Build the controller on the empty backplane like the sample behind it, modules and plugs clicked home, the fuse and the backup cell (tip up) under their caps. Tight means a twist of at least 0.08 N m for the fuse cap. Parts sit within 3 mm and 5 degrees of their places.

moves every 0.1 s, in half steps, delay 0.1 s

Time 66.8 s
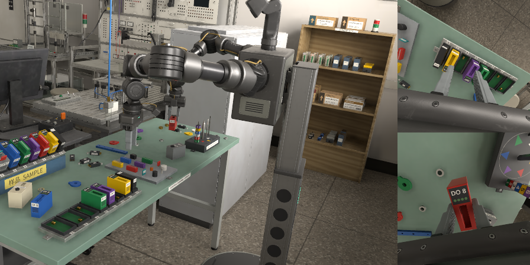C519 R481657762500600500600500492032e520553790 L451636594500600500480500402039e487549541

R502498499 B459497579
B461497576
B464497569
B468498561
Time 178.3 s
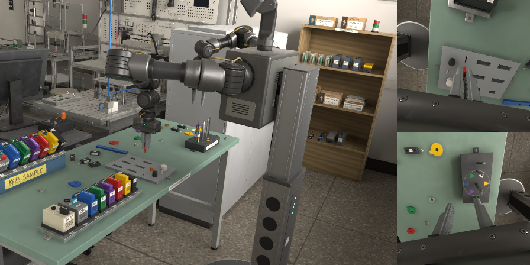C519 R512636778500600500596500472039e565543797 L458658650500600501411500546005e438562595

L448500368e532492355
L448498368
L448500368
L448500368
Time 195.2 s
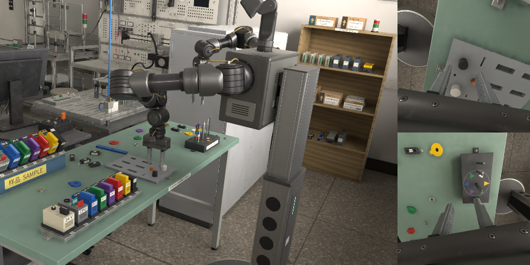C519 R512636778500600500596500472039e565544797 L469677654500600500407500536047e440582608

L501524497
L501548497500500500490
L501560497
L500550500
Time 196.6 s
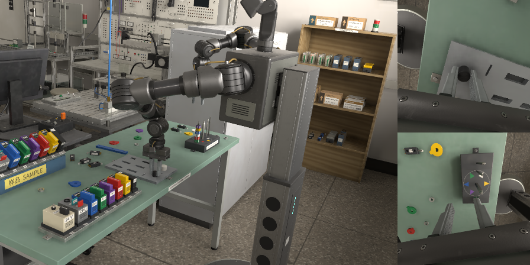C519 R512636779500600500596500472039e565544797 L470689654500600500407500536022e442590608

L500450500e490456502
L500420500
L498404496500498500500
L485402476500484500500e488416473
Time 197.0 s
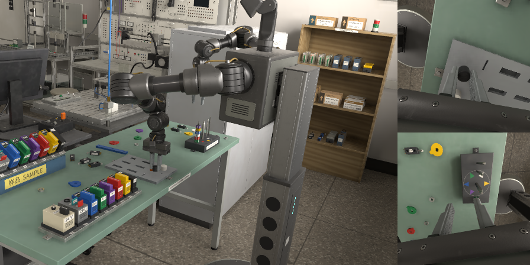C519 R512636779500600500596500472039e565544797 L470680654500600500407500536022e440583608

L469412450500468500500e488404444
L450438421499448498500
L438464398499434498500
L430484386499426498500
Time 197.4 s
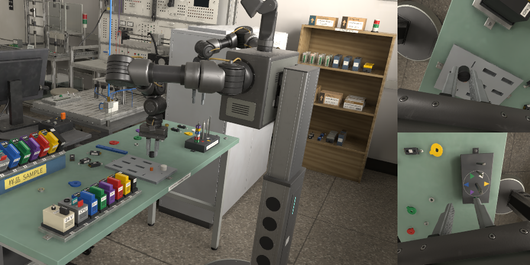C519 R512636779500600500596500472039e565544797 L464663645500600500401500516022e438567597

L429494383500424500500
L427500384500424500500e539494369
L428500385498424501500
L428500387498424501500
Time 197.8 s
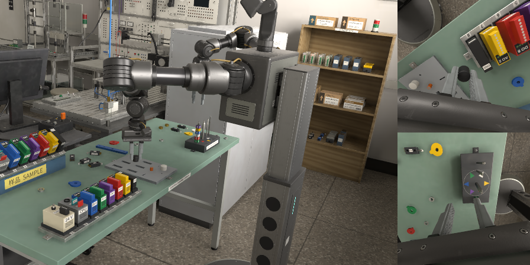C519 R512636778500600500596500472039e565544797 L451660625501600501404501471022e443565568

L429500385498424501500
L428500385501426502500
L427500384501424502500
L429500385498424501500
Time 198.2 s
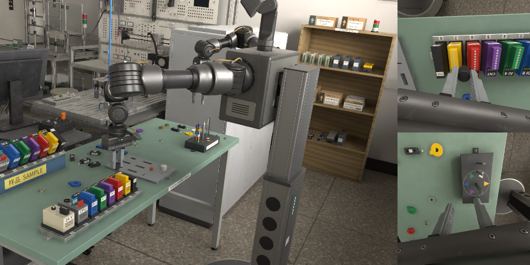C519 R512636779500600500596500472039e565544797 L435660599500600500438501422022e453565547

Re499500498 L429498385498424501500e531498460
L428500387498426501500
L426500386498424501500
L428500385500424500500
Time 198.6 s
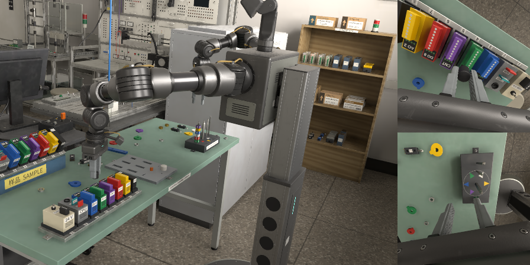C519 R512636779500600500596500472039e565544797 L420660576500600500486500401022e460566538

L428500387500426500500
L432506390498428501500
L436512399498432501500
L448522422498446501500
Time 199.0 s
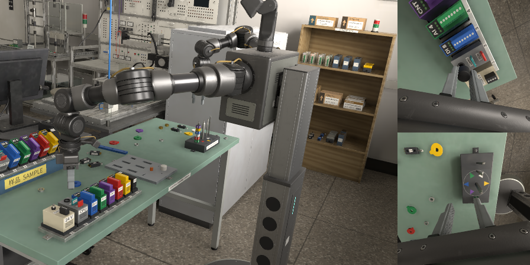C519 R512636778500600500596500472039e565543797 L406661553501600501538501408022e460567538

L464528448498464501500
L480520474496482502500
L492508492
hold
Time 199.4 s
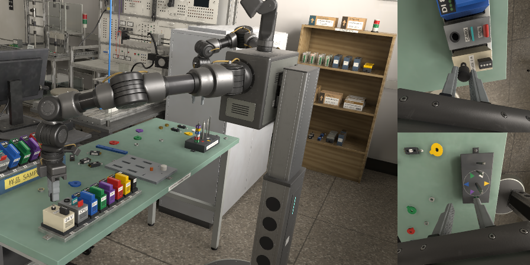C519 R512636778500600500596500472039e565544797 L398665540500600500563500422022e454572545

hold
hold
hold
hold
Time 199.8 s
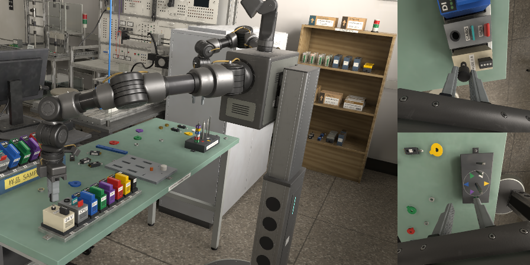C519 R512636778500600500596500472039e565544797 L398665540500600499563500423022e454572545

L499500503
hold
hold
hold
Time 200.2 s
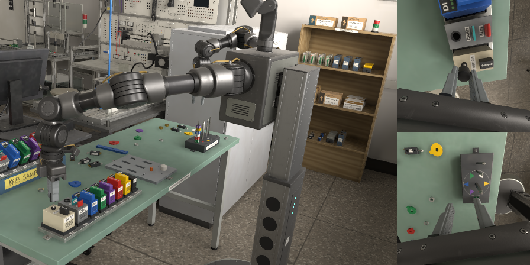C519 R512636779500600500596500472039e565544797 L398665541500600500563500422022e454572545

L502512499
L502522499
L502528499
L500526500
L500522500
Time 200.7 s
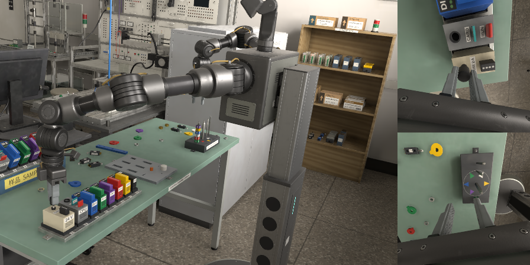C519 R512636778500600500596500472039e565544797 L398669541500600500563500422022e454574546

L500516500
hold
L500504500
hold
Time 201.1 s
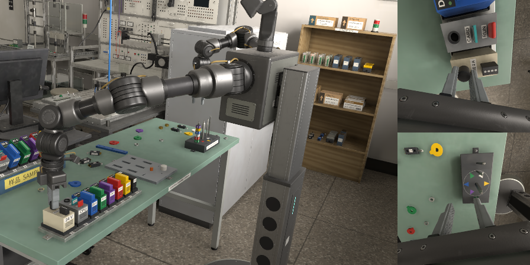C519 R512636779500600500596500472039e565543797 L398672540500600500563500422022e454576547

hold
L500504500500542500500
L500504500500586500500e500488500
L500504500500610500500
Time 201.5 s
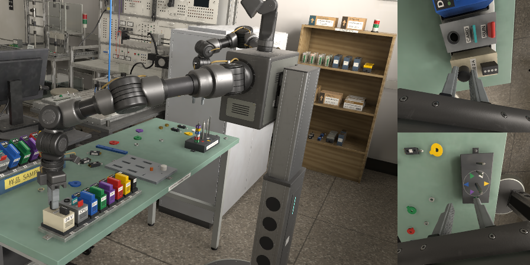C519 R512636779500600500596500472039e565544797 L398672540500600500557500417022e453576547

L500504500500612500500
L500504500500614500500
L500504500500614500500e500502500
L500504500500612500500
